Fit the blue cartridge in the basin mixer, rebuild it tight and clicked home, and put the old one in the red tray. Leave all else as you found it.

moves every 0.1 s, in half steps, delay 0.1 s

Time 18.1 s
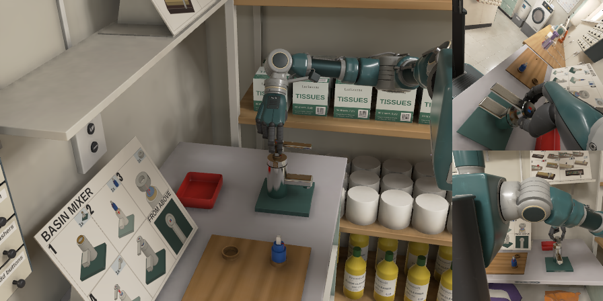C529 R527668576500600500477500403031t516525624i525570625m505572625r490542556l478541551e609629597

R510450513t502531489i497482495m500483495r500502499
R522446532t502529490i497483496m500484495r500501500
R541462567t502528491i497484496m500485495
R555490595t502527491
R562520605500502500500m500486495
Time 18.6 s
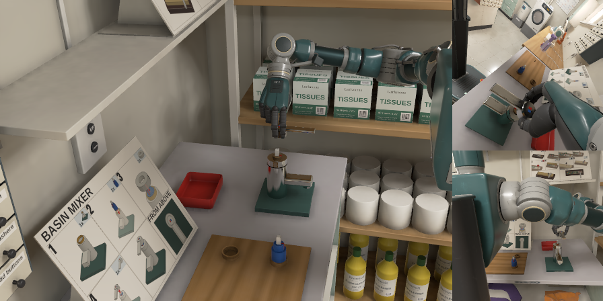C529 R531658583500600500477500403032t515524624i524570626m506572625r490543556l478542551e612624599

R558540598t502526492i498485496
R544574567e521498501
R525604538501500499500e506520494
R514622517i498486496m500487496e494536489
R510616513t503526492
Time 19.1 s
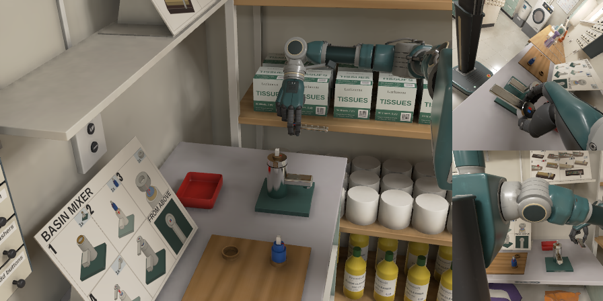C529 R543672604500600500476500403032t515524624i524570626m506571625r490543556l478542551e621622600

R510596507
R506576503
R504564499
R503560497
R503554497
